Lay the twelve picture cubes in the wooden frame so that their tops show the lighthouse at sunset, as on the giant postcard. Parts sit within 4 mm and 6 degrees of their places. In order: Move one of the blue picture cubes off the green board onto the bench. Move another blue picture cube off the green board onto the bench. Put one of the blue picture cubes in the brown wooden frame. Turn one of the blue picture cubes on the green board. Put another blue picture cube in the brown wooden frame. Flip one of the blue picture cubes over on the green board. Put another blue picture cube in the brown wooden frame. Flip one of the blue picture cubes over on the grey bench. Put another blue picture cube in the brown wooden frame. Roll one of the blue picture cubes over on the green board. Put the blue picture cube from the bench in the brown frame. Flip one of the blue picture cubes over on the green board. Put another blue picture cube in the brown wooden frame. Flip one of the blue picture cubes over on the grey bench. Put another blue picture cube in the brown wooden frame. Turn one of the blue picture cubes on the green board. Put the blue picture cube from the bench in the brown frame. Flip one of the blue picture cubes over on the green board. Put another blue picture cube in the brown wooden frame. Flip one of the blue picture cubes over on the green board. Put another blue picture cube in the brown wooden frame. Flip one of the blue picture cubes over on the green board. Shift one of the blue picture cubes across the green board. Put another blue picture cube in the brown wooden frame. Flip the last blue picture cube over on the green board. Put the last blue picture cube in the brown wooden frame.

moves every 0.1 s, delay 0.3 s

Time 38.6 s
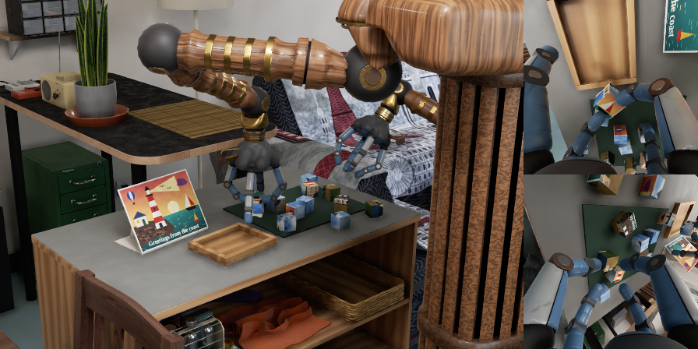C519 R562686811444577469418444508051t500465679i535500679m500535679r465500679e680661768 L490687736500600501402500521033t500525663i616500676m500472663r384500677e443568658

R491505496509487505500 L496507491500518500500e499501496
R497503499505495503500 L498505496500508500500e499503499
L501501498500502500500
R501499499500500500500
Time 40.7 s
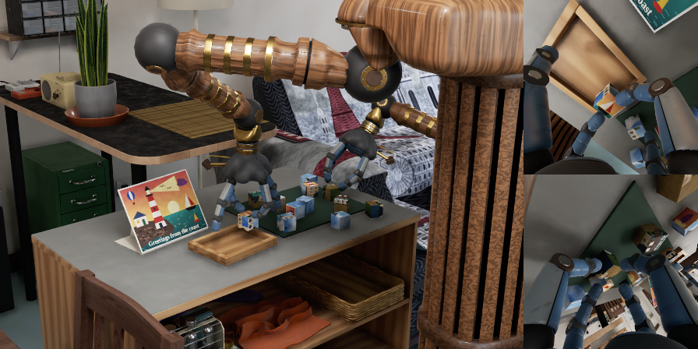C519 R553697810446577466435436460050t500465679i535500679m500535679r465500679e673661770 L486693729500600501429499570033t500525663i616500676m500472663r384500677e442566652

Rt500504501i497500501m500497501r503500501 L502509500
Rt500503501i502500501m500498501r497500501 L502508500
Ri499500499m500499500r501500499 L502506500
Rt500502498i494500497m500496498r506500497 L502503501
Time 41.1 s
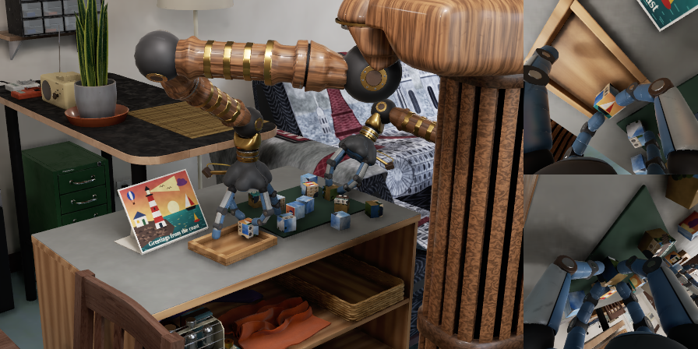C519 R553701809446577466435436460036t500471678i529500678m500528677r471500678e672663768 L486698729500600501429499570033t500525663i616500676m500472663r384500677e442571653

Rt500506497i488500496m500490496r513500496
Rt500507496i485500494m500488494r515500494
hold
hold
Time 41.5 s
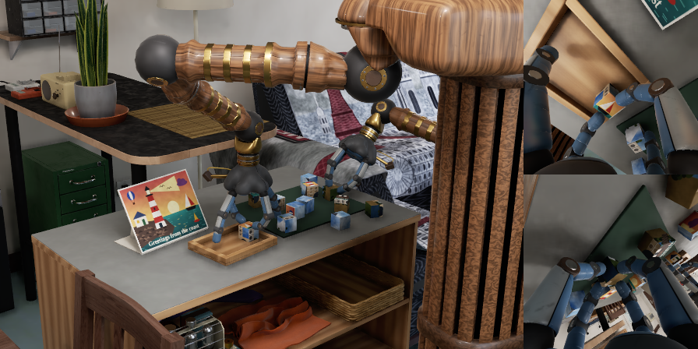C519 R553701809446577466435436460030t500475678i528500678m500525678r472500678e672663768 L486701729500600501429499570033t500524663i616500676m500472663r384500677e442573654

R501496499500503499500m500494498 Lt500496497m500507497
R502492498500508498500t500501500m500495498 L501499499t500499499m500502499
R502492496501515496500i486501493m500498499r514501493 Lt500501500m500499500
R502495494502523495500 Lt500502500
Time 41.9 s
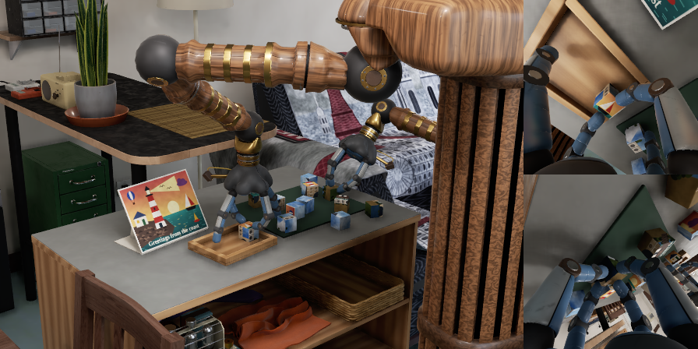C519 R553701809445577467434436460019t500481675i527499679m500519675r473499679e672663768 L486701729500600501429499570033t500524663i616500676m500472663r384500677e442573654

R501497492502529495500e504520470 Lt500502500m500497500
R501498491502532497500i485500493r515500493e500524463 L501497500t500505500i504500498m500496500r496500498
R501498492502534500500m500498500 L501492500500499500500t500507500i516500491m500495501r483500491
R500500492502534502500 L502486500500498499500i520500488m500498500r477500486e500490499
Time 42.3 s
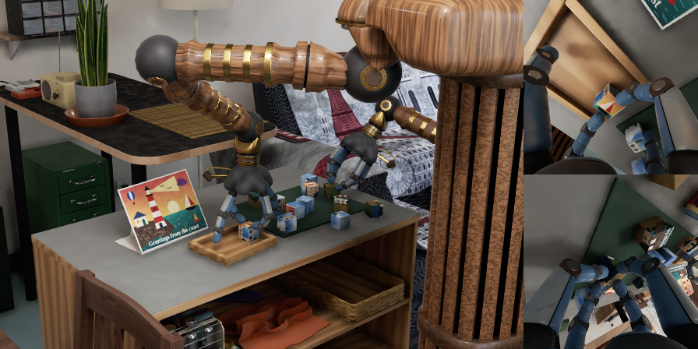C519 R553699809444580480424440475017t500481675i527499679m500518675r473499679e675667762 L486701729500600501429499570034t500525663i616500676m500471663r384500677e442573654

R500501492502530504500m500499500r514500493 L505482503501491497500i517500490r480500486e500493496
R501502493502526505500i488500495r512500495 L508482508502483494500i511500493r488500491e498499489
R501506495501519504500i495500498r504500498 L512485513504471490500i508500494r491500493e498511484
R501509496501512503500t500499500i501500500m500501500r499500500 L515488517505461486500i508500494r494500495e497521476
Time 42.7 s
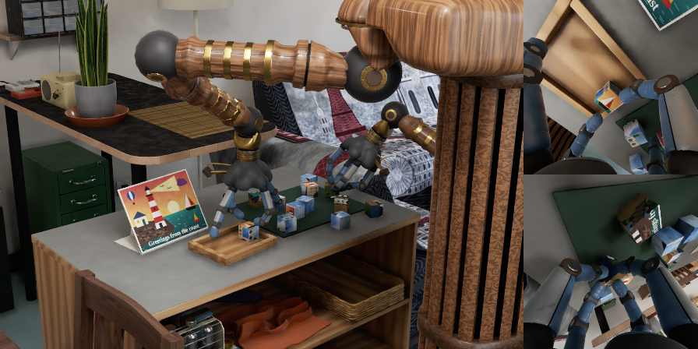C519 R553698806442580514422440518017t500481675i527499679m500517675r473499679e672679741 L487697730501600501426500568046t500533663i632500668m500467663r367500668e442571653

R501507498501506502500m500502500r499500500 L516489520505455482500e498528471
Rt500498500i502500500m500503500r499500500 L515488522505452480500i504500497r498500498e500533470
Rt500497500i502500499m500503500r498500499 L515489522504452479500i501500499e501536467
Rt500494501i505500500m500507501r495500500 L514489522504452477500e504538468
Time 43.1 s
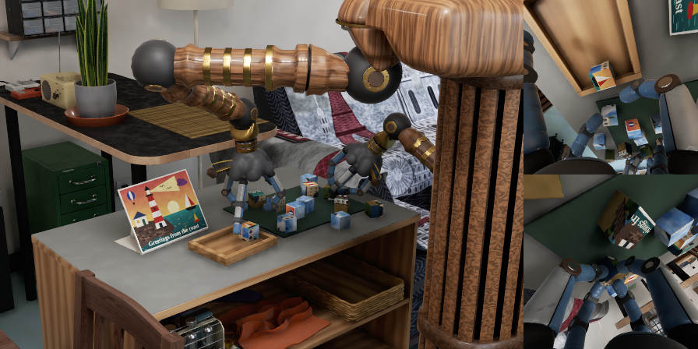C519 R553700805443577529432436535017t500481675i528499679m500518675r472499679e663688719 L491692735513599509406509534046t500533663i642500661m500467663r356500659e441574646

Rt500489502i506500500m500512503r493500500 L512489521503454476500e507542468
Rt500490502m500512503r495501500 L510490520503457476500e510546469
R501495499t500492502i502501500m500509503 L508491521503459475500e513548472
R501489500m500505502 L507491521502460475500e516550476
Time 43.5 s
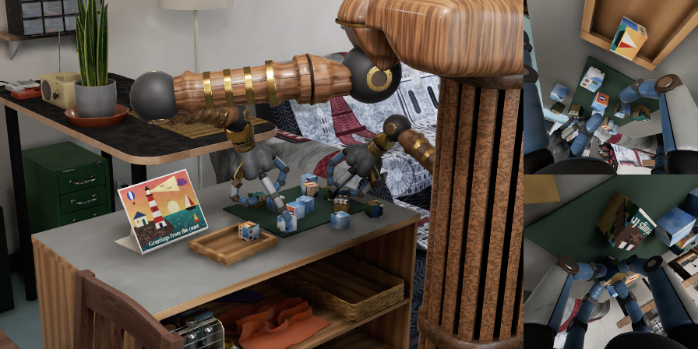C519 R553701805443576530433435536027t500476676i532499679m500523675r468499679e661688716 L498686747530589534420543458046t500533663i646500658m500467663r354500657e442589632

R502483501501498499500t500498501m500503501 L506494520498463479500e517549487
R501478503503496498500 L505498519494466483500e515543501
R500475505505494498500 L505501519492468485500e513538512
R499480507507489497500t500499500m500501500 L503504518488469488500
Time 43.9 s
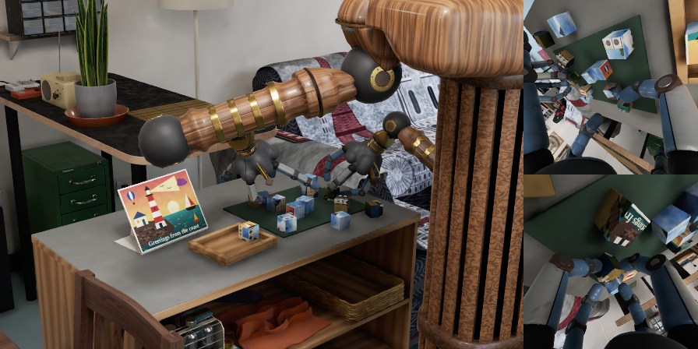C519 R553699805443576530433435536047t500466678i535500679m500533679r465500679e663688718 L501682756533578554471562428046t500533663i646500658m500467663r354500657e447608621

R498487509509485495500 L502506518485469490500
R498493510510484495500 L501507519484468491500
R499498509509487496500 L500509521483466491500e508517550
R500502506507490497500 L499510522482463491500e508513556
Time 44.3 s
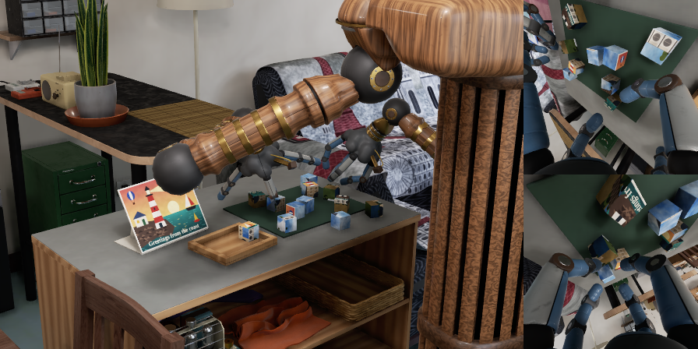C519 R553689807443577530427436524049t500465679i535500679m500535679r465500679e669683733 L501682765524578558525552419046t500533663i646500658m500467663r354500657e453625625

R501502503504494499500 L497510523481459491500e511511561
L495510525480456491500e515509564
L493511527481454492500e518505565
L492512528481452493500e520502565
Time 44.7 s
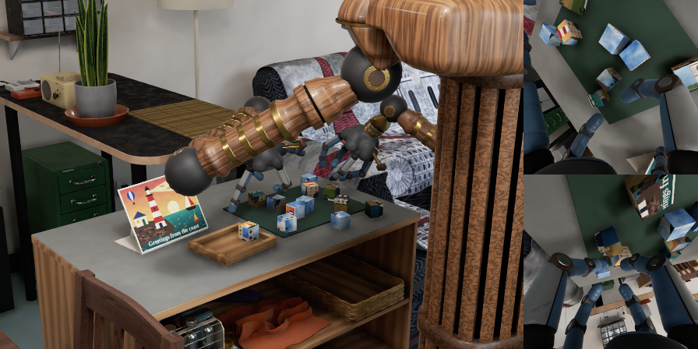C519 R551688811443577529420440500051t500465678i535500679m500535679r465500679e673679743 L500687773510589545571525434046t500533663i646500658m500467663r354500657e456633645

L491511526482453495500e521499561
L490509524484458497500e521495554
L492506518488468499500e517494541
L494504511493479500500e512495527
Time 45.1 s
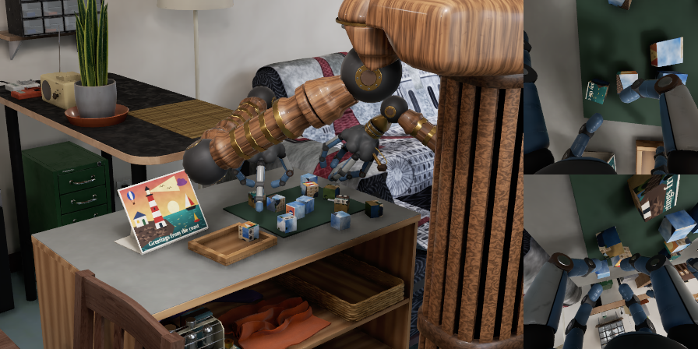C519 R551689812442576529420440498051t500465678i535500679m500535679r465500679e673679742 L495693786501599516600498502046t500533663i646500658m500467663r354500657e463636672

L497501505497489501500
L499499501
hold
hold
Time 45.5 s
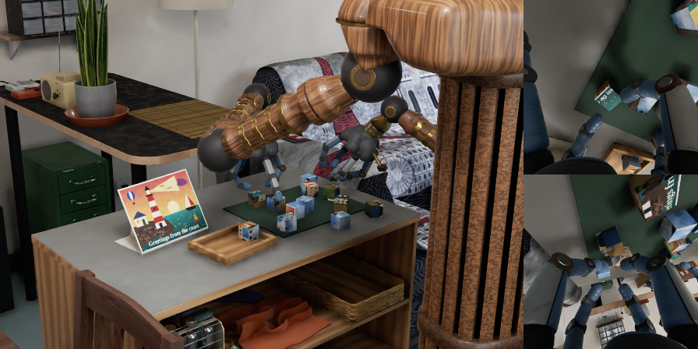C519 R552689812442576529420440498051t500465678i535500679m500535679r465500679e673679742 L492696792501600501590499543046t500533663i646500658m500467663r354500657e470635689

hold
R500499499500499499500 L500502499
R500499499500497498500 L500505499
R501499500501496498500 L500509499
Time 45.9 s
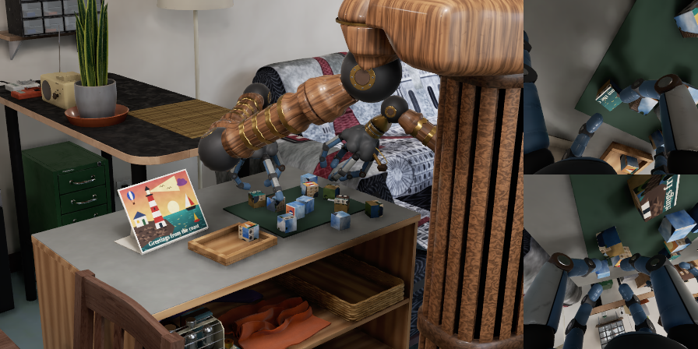C519 R552689811442576529420440498051t500465678i535500679m500535679r465500679e673679742 L492696792500600500589500545046t500533663i646500658m500467663r354500657e471635690

R501499500503494498500 L501511499t500498499m500503500
R501499499504492497500 L501509499t500493499m500505500
R501499499504491497500 L501506499t500491500
R501499499504490497500e507490517 Lm500505500
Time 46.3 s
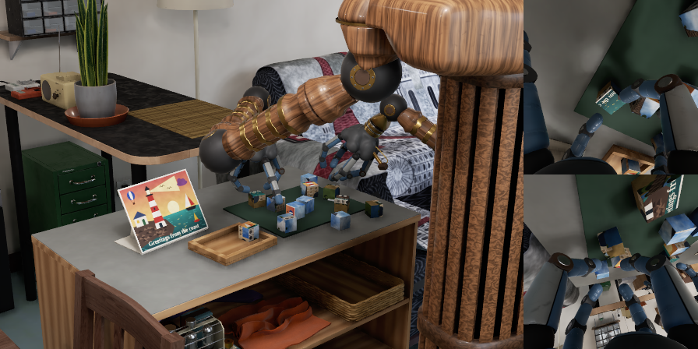C519 R551689812443578527419442494051t500465678i535500679m500535679r465500679e674678745 L491700792500600500589500545046t500533663i646500658m500467663r354500657e471636690

R501499499505490496500 Lm500505500
R501499500504489496500 Lt500499499i499500501m500503498r502500502
R500499499502488495500 Lt500498497i494500505m500505496r506500506
R500499500502488495500 Li493500506r507500506
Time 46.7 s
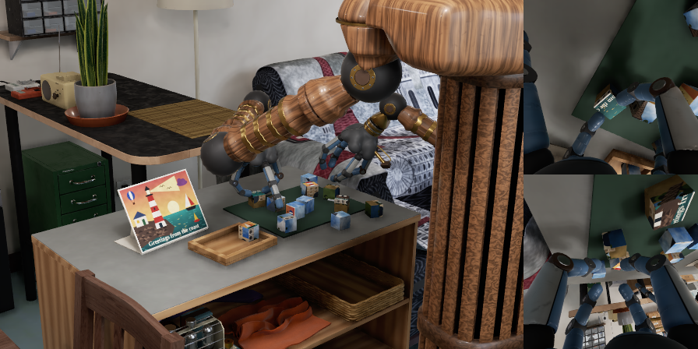C519 R552689812443579524418447478051t500465678i535500679m500535679r465500679e677675750 L492702792500600500589500545034t500526663i646500658m500472664r354500657e472637689

R500499500502488496500 L500499499t500496498i492500506m500506498r507500505
R500499500502487496500 L500493498500501500500t500495498i492500506m500506498r504500503
R501499500501487496500 L500485495500504500500i492500506m500507497r501500501
R501498500501487496500 L500474487500513500500t500495497i492500505m500508495r500499500e488487494
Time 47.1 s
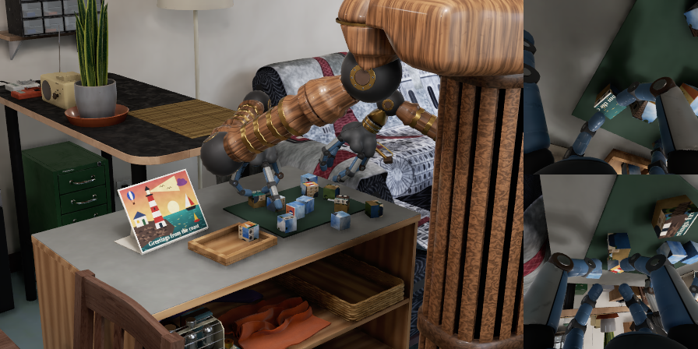C519 R551689812445581519419454464051t500465678i535500679m500535679r465500679e679669758 L491702792500600500589500545033t500526662i642500661m500473662r358500662e472637689

R501498499500486497500 L499466477500523500500t500494497i492500505m500509495r501500500e481483487
R500498499499485497500 L498470466500533500500t500494496i492500505m500510494r503500502e478485477
R500499500499485497500 L498480458500542500500i492500505r505500503e477487469
R500498500499486497500 L497490453499547499500i491500505r508500505e478487465
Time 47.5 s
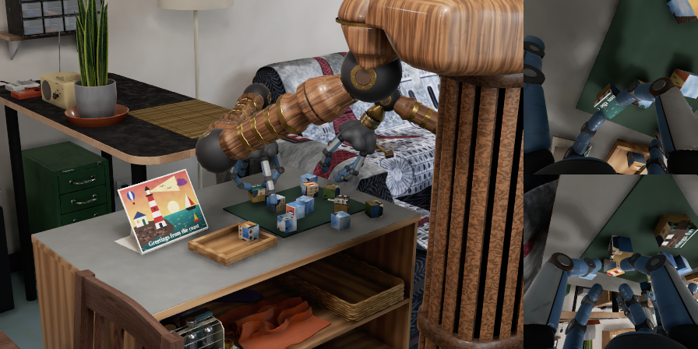C519 R552689812448585509426460445051t500465678i535500679m500535679r465500679e680663766 L491694789499600501595500532033t500525663i631500669m500473663r366500668e469635688

R500499500499486497500 L497496452498549499500e480488463
R501500501497486498500 L497499452499549500500i495500502r506500504e482488462
R501500501495487498500 L498500452499549500500i496500502r505500502e483486461
R501499501493490498500 L498499452498549499500e485484461
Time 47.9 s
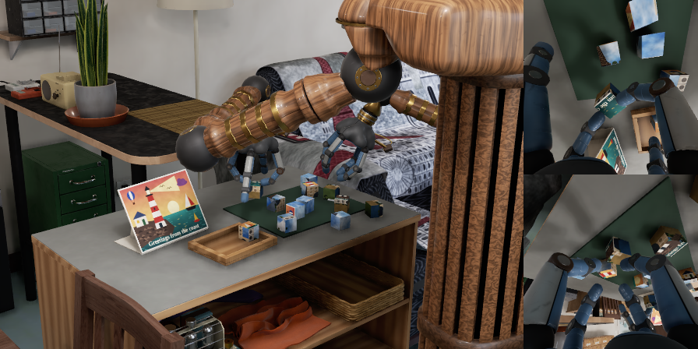C519 R551689811451587496438463431051t500465678i535500679m500535679r465500679e679656774 L490687770500600501595501469033t500525663i621500675m500473663r373500672e459629673

R500499500492491497500 L498499451498549499500e486481461
R500499501491491497500 L497499451499549500500r504500502e487478460
R500499501489492498500 L498500451499549500500i499500500r505500502e489477461
R501499501488492498500 L498499452499549500500e491475461
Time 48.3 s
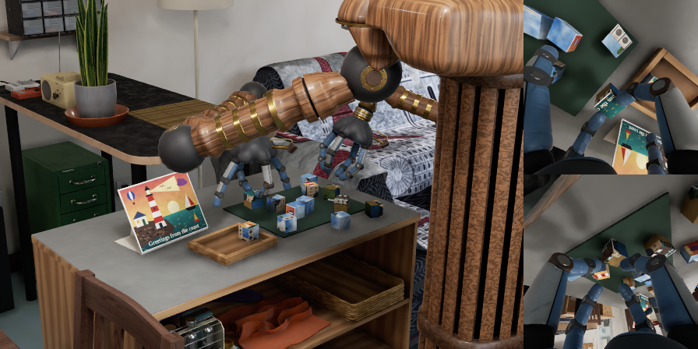C519 R552689811456588481450458424051t500465678i535500679m500535679r465500679e676650781 L489687750500600501549501413033t500525663i617500677m500473663r379500675e452623654

R501500501488491498500 L498499453499548499500e494474463
R501500501488491498500 L498499457498544499500
R501500500488492498500 L499500463499537500500
R501500501491494499500 L500504474499526500500
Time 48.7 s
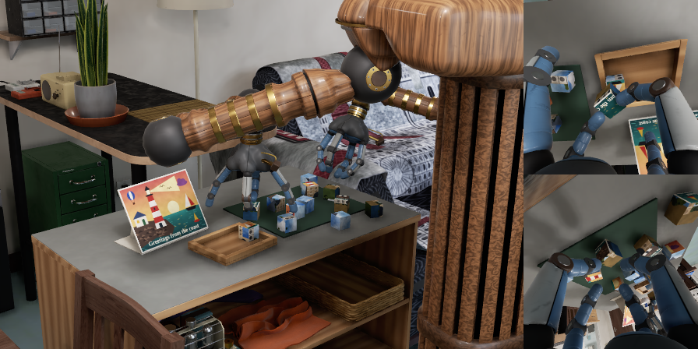C519 R551689811462585463457449425051t500465678i535500679m500535679r465500679e669644786 L488687731500600501485501401033t500525663i615500677m500473663r384500677e447613635

R501500500494496499500 L500507485499516500500
L501505493
R501499500499500500500 L501500498500502500500
L502498499500500500500
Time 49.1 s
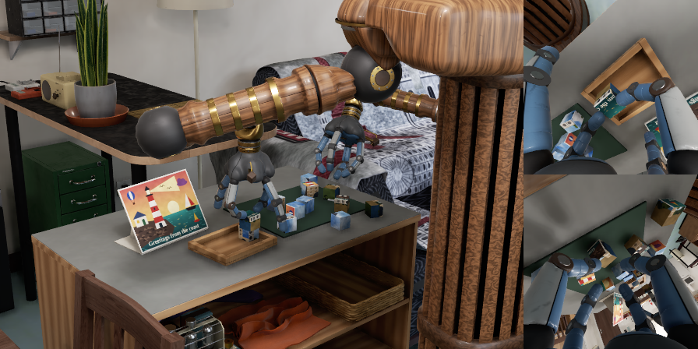C519 R551689811470578444465437431051t500465678i535500679m500535679r465500679e659639790 L487688715500600500432500426033t500525663i615500677m500473663r384500677e446604621

hold
R502500499 L501500500
R502506499 L500501499
R501512499500501500500 L501503499500499500500
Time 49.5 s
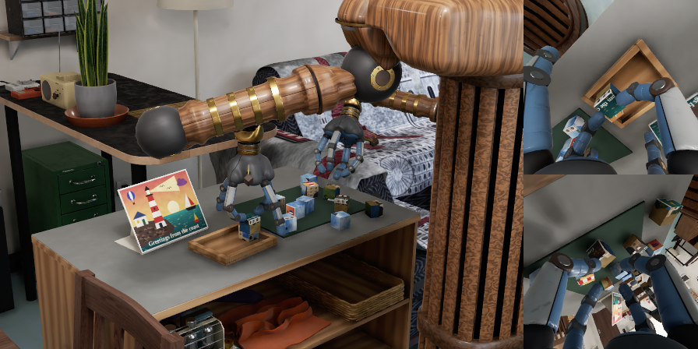C519 R551689811471577443465436432051t500465678i535500679m500535679r465500679e657638791 L487689714500600500430500429033t500525663i615500677m500473663r384500677e446604619

R501519498 L501506499
R502523498t500502500i497500500m500497500r503500500e497504497 L501509499
R502521499501501500500t500508500i491500500m500492500r508500500 L501509500
R502514500t500511500i489500500m500489500r511500500 L500508501
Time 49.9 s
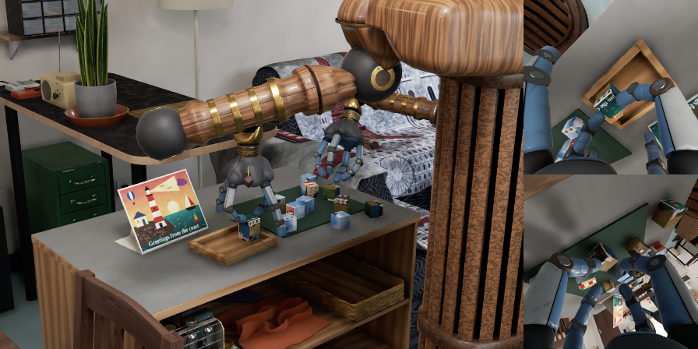C519 R551691811471577443465436432051t500465678i535500679m500535679r465500679e657640790 L487690714500600500430500428033t500525663i615500677m500473663r384500677e446604619

R502508500t500502499i495500498m500496498r504500498 L499507502
Rt500504498i491500496m500492496r508500496 L499506502
Rt500505497i488499494m500490495r512499494 L500505501
R501499499t500507497i487500494m500490496 L501504500
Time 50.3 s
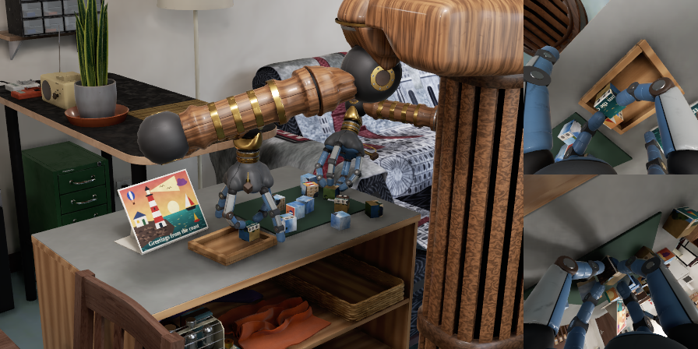C519 R552700811470577443464436432038t500471679i529500680m500529679r470500679e657642788 L487694714501600500430500428033t500525663i615500677m500473663r384500677e447607619

Rt500504498r512500495 L501505499
L501507499
L502508499
L502508499
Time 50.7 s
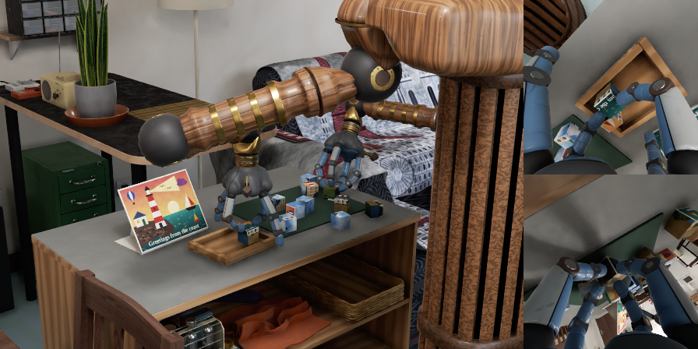C519 R552701811470577444464436432023t500477676i527500678m500520675r472500678e657642788 L486697715500600500430500428033t500525663i615500677m500473663r384500677e447608620

L502504499
hold
hold
R501493499499502499500 Lt500495497m500508496
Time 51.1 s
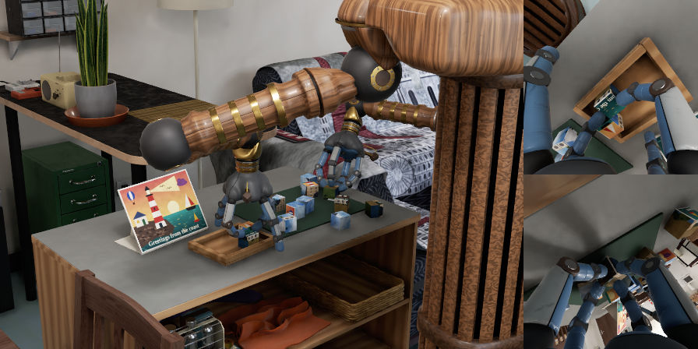C519 R552701811470577444464436432021t500479675i527499678m500519675r472499678e657642788 L486701714500600500430500428033t500525663i615500677m500473663r384500677e448610620

R501487499498504497500 Lt500498499m500503499
R501484500495511492500 Lt500501500m500499500
R502486500492519486500 Lt500502500
R502491499488527480500 Lt500503500m500497500
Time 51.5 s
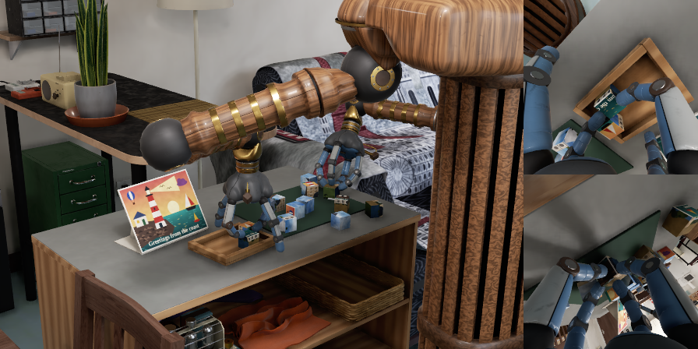C519 R552700811470577443463436433020t500479675i527500678m500518674r472499678e657642788 L486701714500600500430500428033t500525663i615500677m500473663r384500677e448610619

R501496499486533476500e497496502 L501498500t500506500i509500496m500495500r491500496
R501499500485536474500e497496503 L502493500t500506500i517500491r481500490
R502499500485536473500 L503489500501500500500i517500490r480500488
R502499499484536473500 L505487502503500500500i516500489r484500489
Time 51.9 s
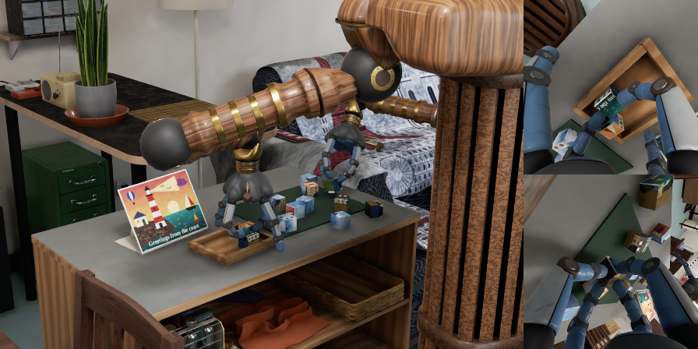C519 R552695811470576443434440454019t500479675i527500678m500518674r472499678e657641789 L486701714500600500430500428036t500527663i615500677m500472663r384500677e448610619

R501498499484536474500 L507487505504499499500i515500489r487500490
R501499499485536474500e498498502 L509488508506498498500r491500493
R501499499485535473500 L511489509507498498500i508500494r494500495
R501498500485535473500 L514491511509497497500e504508493
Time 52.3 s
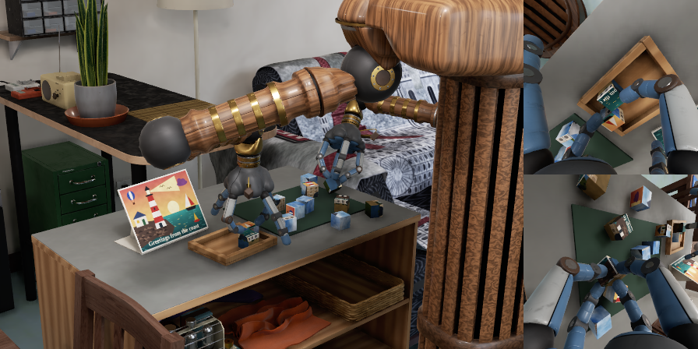C519 R552695811470576442405471511019t500479675i527500678m500518674r472499678e657641789 L487697715500600502430502428046t500533663i633500667m500468663r364500666e448609618

R501499500485536473500 L516493513510497495500
R502499499485536473500 L517494515511497494500r499500499
R502498499484535473500e498497501 L518494515511497494500
R501498500484535473500 L518495514510497493500
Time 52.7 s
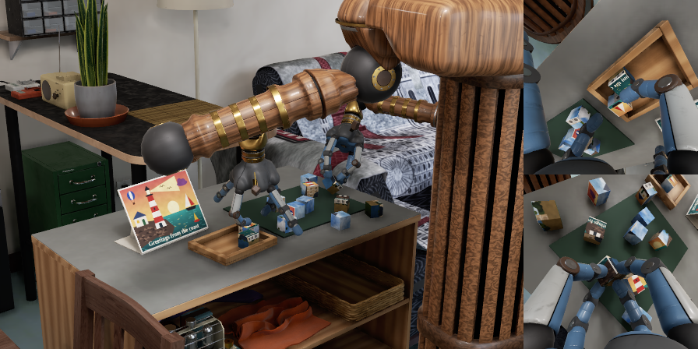C519 R551694811469575442423516562019t500479675i527500678m500518674r472499678e657641789 L492693720504599512433512426046t500533663i646500658m500468663r355500658e449611615

R501499500485536473500 L517496514510497492500
R501502499486533475500e498499500 L517496515510497491500
R502507499488526480500 L517495515509497491500
R502511500492518486500t500499501i490500495m500501500r510501496 L517495514508497491500
